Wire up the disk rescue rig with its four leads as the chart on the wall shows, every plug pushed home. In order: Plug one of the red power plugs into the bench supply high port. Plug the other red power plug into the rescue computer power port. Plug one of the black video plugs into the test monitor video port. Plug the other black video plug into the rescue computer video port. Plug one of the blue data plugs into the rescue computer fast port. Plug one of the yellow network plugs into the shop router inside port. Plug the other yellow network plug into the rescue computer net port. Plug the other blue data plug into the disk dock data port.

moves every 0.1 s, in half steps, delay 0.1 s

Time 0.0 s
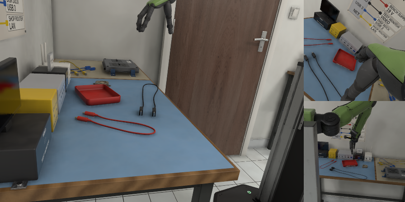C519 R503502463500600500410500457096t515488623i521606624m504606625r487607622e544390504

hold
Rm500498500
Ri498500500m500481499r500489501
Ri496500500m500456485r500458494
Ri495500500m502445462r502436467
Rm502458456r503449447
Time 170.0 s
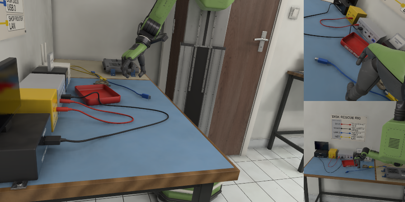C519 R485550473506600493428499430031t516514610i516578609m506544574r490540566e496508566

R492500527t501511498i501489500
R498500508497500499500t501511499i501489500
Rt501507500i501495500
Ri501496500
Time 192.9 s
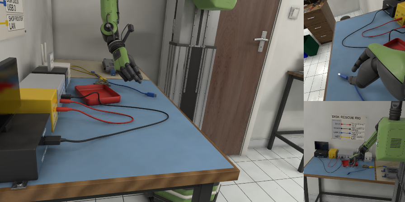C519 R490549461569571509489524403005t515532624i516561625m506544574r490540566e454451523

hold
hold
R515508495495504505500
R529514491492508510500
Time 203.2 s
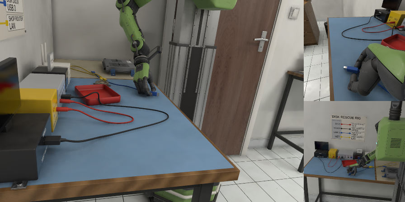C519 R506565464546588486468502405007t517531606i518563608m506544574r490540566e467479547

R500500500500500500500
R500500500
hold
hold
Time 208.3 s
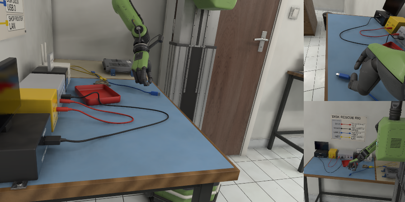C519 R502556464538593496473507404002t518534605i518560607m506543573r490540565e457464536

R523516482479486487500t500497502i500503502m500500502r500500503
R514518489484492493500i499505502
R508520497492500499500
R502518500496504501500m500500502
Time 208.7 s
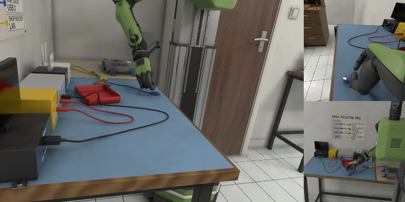C519 R507559460546588487482495402002t518535606i519559608m506543572r490540565e463474542

R500514500
R501506506500500500500
R502504512
R501506514502498500500
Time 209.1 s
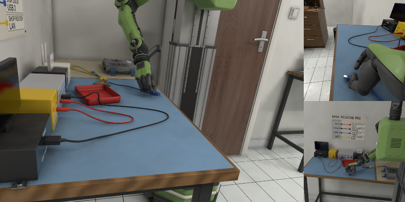C519 R507562461545588485481493402003t518534605i518561608m506543574r490540566e465478545

R501508516502500500500t498498502
R502514520t498496503
R502518520
R499516514t497493505
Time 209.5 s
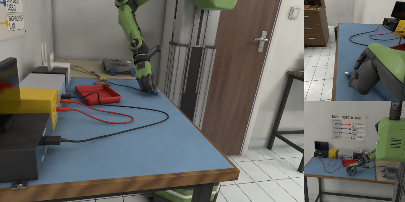C519 R508562463546588487482494402000t519538603i518561608m506543574r490540566e465478546

Rt496490507
Rt496488508
Rt495487509
Rt495486510
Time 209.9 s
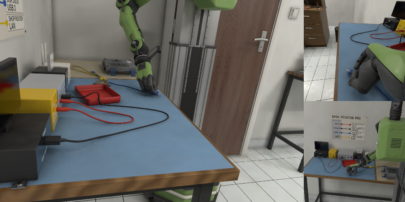C519 R509563464546588486482494402000t519539601i518561608m506543574r490540566e466478547

Rt494486510
Rt500501500
Rt502504498
Rt502505497
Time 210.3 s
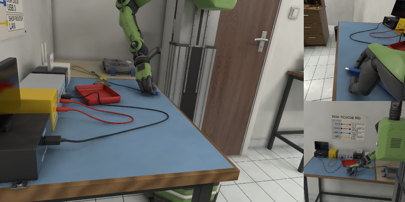C519 R508564465546588487482495402010t515528609i518561608m506543574r490540566e466479548

hold
R500498500500500500500t501502499
R501496506502498500500
R504492509
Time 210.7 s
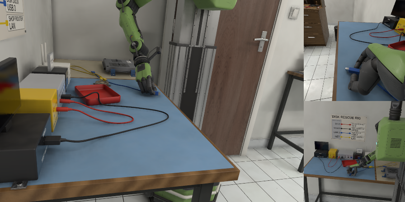C519 R508564465546588487482495402004t517533607i518561608m506543574r490540566e466478548

R504492509504498499500
R501492508
R499494508504498499500
R501496508
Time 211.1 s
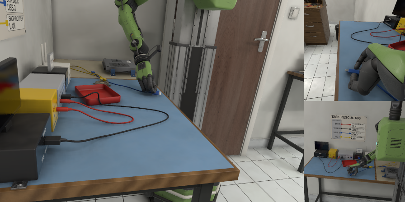C519 R508563467546588489483497402004t518533606i518561608m506543574r490540566e465476547

R502498510502498500500
R501498508
R501498504502500500500
hold
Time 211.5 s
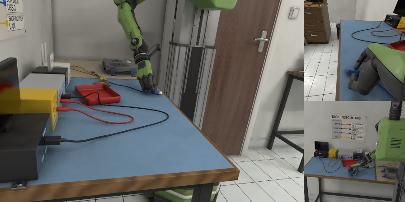C519 R509563469547588491484499401004t518533606i518561608m506543574r490540566e464474547

hold
R500500502
R503500506
R506500509502498500500
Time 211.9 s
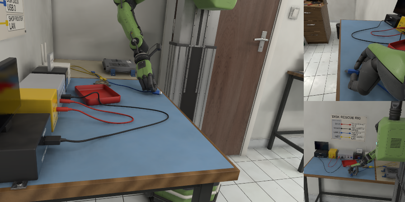C519 R509562469547588492484499401004t518533606i518561608m506543574r490540566e463474547

R504500513
R504502513
R502504512
R502506510
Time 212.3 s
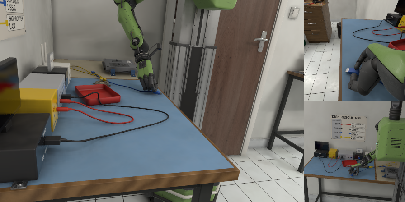C519 R510563471547588493485500401004t518533606i518561608m506543574r490540566e463474548

Ri500499500
R500502502
hold
hold
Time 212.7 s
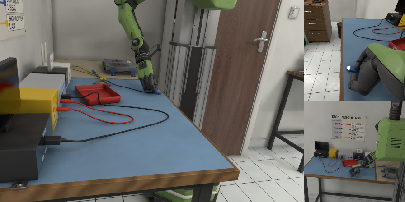C519 R510563472547588493485500401004t518533606i518561608m506543574r490540566e464474549

hold
R500498502498496502500
R500498500497492505500
R499498496495492505500
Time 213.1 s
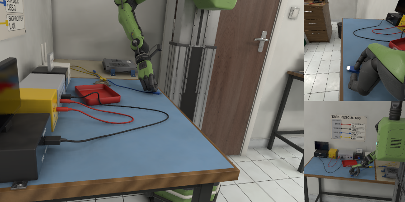C519 R510563473546588493486500401004t518533606i518561608m506543574r490540566e464474549

R498500490495494505500
R500502488494496503500
R500504490496500503500
R501506492
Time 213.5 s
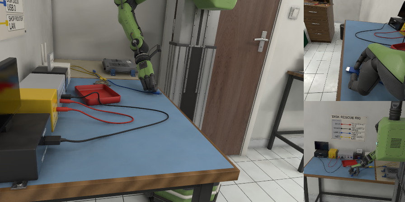C519 R509563471544590492491496401004t518533606i518560608m506543574r490540566e464475549

R501506494498502500500
R499508496498500500500i500502501
R500510498498500500500i499503502
Ri499504503
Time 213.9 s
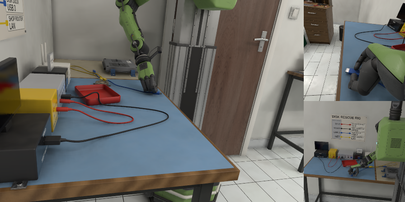C519 R510564469543590489490493401002t518533606i519558605m506543574r490540566e466477549

hold
R497506505i498506506
Ri498507506
Ri498507507
R497504505500498502500i498508507
R498498502501494504500i498509508
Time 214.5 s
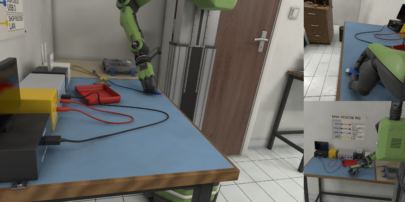C519 R510565469543589489490492401002t518533606i519558604m506543574r490540566e466478550

R498496502501494506500
Ri498509507
hold
hold
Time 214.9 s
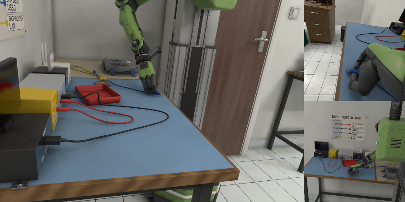C519 R510564469541591490493492401006t518533606i517565611m506543574r490540566e465477549

Ri501496497
Ri501494495
Ri501494496
hold
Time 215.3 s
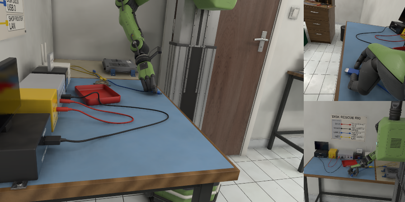C519 R509564469541591490493492401005t518533606i518563609m506543574r490540566e465477549

Rt500499500i500498499
R500500500498498502500
R502502498497496505500t500499500i500500499
R503506495497498505500t500499500i500502500
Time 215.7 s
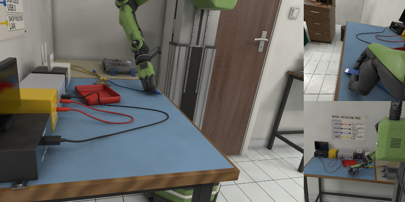C519 R509564469540591490494492401005t518532607i518561608m506543574r490540566e465477549

R504508497t500499500i500502500
R502506500498500502500
hold
R500502500500500500500
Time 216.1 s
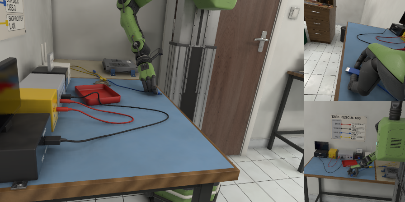C519 R510565469538592488495490401007t518531606i518563608m506543574r490540566e467479550

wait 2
R498502500506510499500t500499501
R498502502512518498500
R500502502508514499500
hold
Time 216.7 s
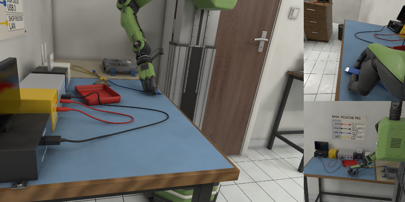C519 R509565469538592490488494401007t518531606i518563608m506543574r490540566e467479550

R500500500t500498501
hold
hold
Rt500504500i501495500
hold
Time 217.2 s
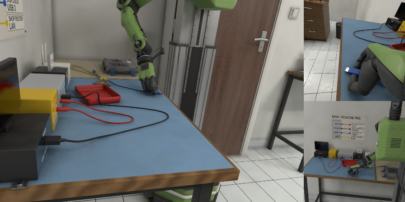C519 R510565469538592490486495401008t518530606i518563608m506543574r490540566e467479550

Ri500495500
Rt500500499i500499499
Rt500502498i500497497m500500499r500500498
Rt500505497i501495496m500500497r500500497
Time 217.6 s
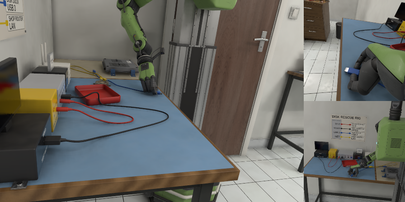C519 R510565469538592490486495401004t518532607i518560609m506543574r490540566e467479550

Rt500505498i501495498
Rt500502499i501497499m500500497r500500497
Rt500501499i500498499m500500497r500500497
Rm500500497
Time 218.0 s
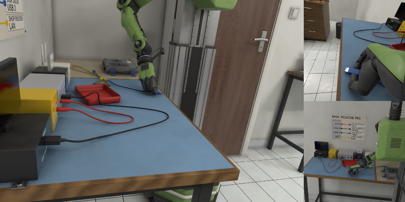C519 R510566469538592490486495401004t518533606i519560608m507543571r490540563e467479550

Rm500500497r500501498
R500498500500500498500t500503499i501496498r500501498
R500496500499500492500t500505498i501494497m500500498r500501498
R500492500498498488500i501493497m500500497r500501498
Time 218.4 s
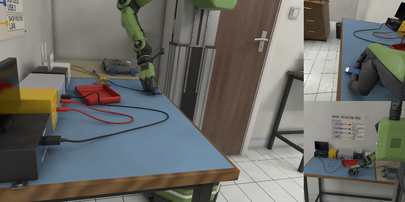C519 R510565469539592490486495401004t518533606i518560607m507543568r490541560e467479550

R500490500498498486500t500506497r500501498
R502488500500498488500i501493497m500501498r500501498
R502486500502500489500m500501498r500501498
R506482497503502491500
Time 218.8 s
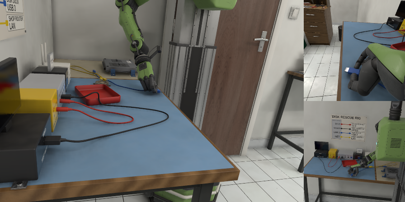C519 R510563469547588490487495401004t518533606i518560608m507544565r490542557e465477549

R513478492505504495500
R521474484506510497500
R533476470504518499500
R542482460498524502500t500507497i501492496m500501499
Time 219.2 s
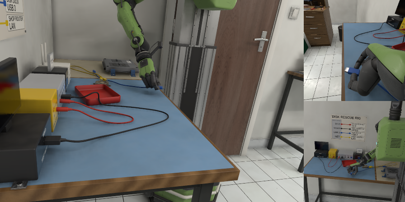C519 R512559467551586491483499401004t518533606i518560608m507544563r490543556e463474546

R547490455496524503500t500506497
R546496453496524501500
R544498449498524500500
R538498450500522500500
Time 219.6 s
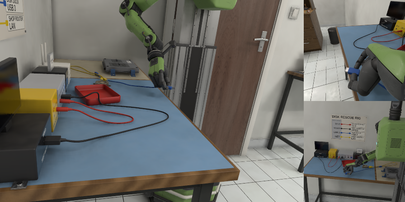C519 R522556456547586479464497407004t518533606i518560608m507545562r490543556e476490549

R529498460500516500500
R519500472500508500500
R508500486
R501500496
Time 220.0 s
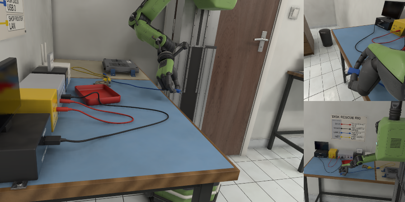C519 R528556449545586475455498411004t518533606i518560608m507545562r490543556e484497547

hold
hold
hold
hold
R506500487500504500500
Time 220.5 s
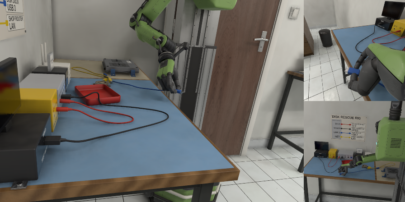C519 R528556448545586475455497411004t518533606i518560608m507545562r490543556e484498547

R511500472500506498500
R519498458500508498500
R521498449500508500500
R520496443500508500500
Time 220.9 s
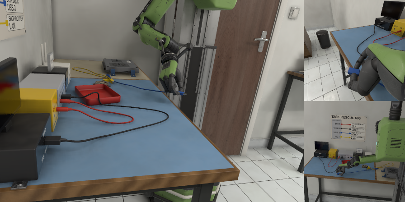C519 R531556440544585472450497413004t518533606i518560608m507545562r490543556e491503542

R516496442500508500500
R514496443500508500500
R514496445500508500500
R512496453500506500500
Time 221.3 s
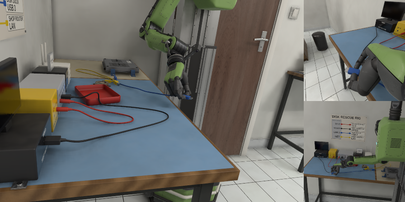C519 R534556430543585470446498416004t518533606i518560608m507545562r490543556e498507535

R508496466500504500500
R503498483
R501500494
hold
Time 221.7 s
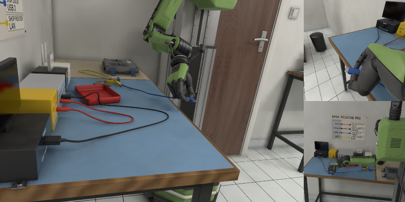C519 R535555424542585469444498417004t518533606i518560608m507545562r490543556e502509529

hold
hold
R505498485500502500500
R510498468
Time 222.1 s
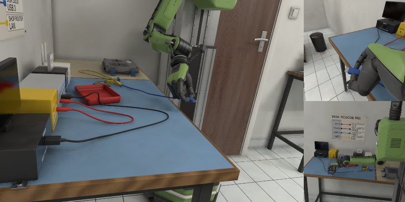C519 R535555423542585469444498417004t518533606i518560608m507545562r490543556e503509529

R515498450502504500500
R518498440502506498500
R519496436502506498500t500507497i502492496
R519496436502504498500t500506497
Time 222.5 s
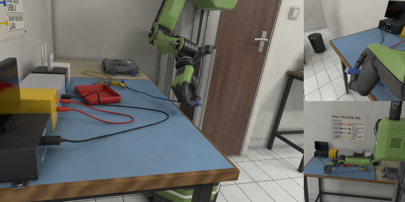C519 R539555412542585469441499419004t518533606i518560608m507545562r490543556e509511520

R519496436502504498500
R517498438502504498500
R513498449
R510498464500502498500
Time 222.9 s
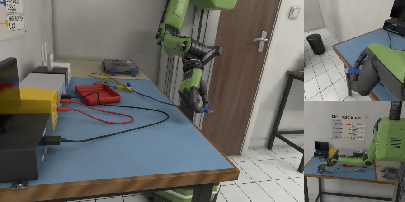C519 R543555399543585469439502421004t518533606i519560608m507545562r490543556e517510507

R505496481
hold
hold
R498500500
hold
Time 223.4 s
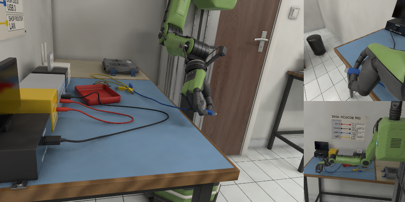C519 R544554396543584468439502421004t518533606i519560608m507545562r490543556e520509503

R497494505502504498500
R489478518505512493500
R480462534510524490500
R470452548514534485500
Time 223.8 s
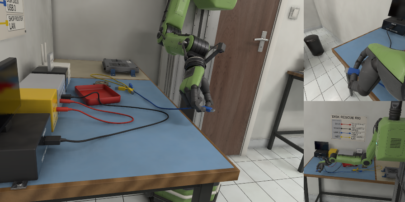C519 R542551398544584468434506425004t518533606i519560608m507545562r490543556e519509504

R464450559515542483500t501508496i501490495
R458456571518546485500t501510495i501489494
R451466576516548489500t501512494i502488493
R444474583515548493500t501513493i503486492
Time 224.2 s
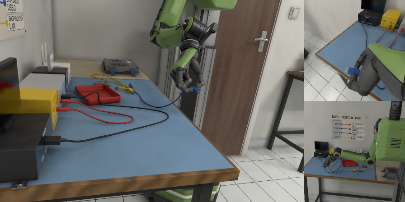C519 R532541413542583462414522454004t518533606i518559608m507545562r490543556e508509512

R439482588515548495500t501515492i503485491
R435490591514550499500
R438494586513546502500
R452496570509536504500
